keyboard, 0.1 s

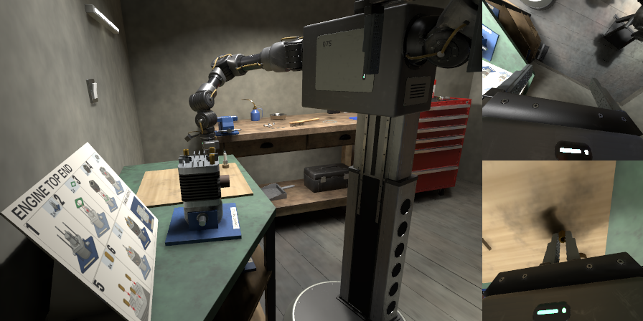R -155 392 1198, 0 100 0, -23 0 97, 12. L 210 -2 357, 0 100 0, 51 0 -86, 110. Base. Camera 425, -1 30 95, 100 4 0

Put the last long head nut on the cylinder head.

R> r6 s1 x12
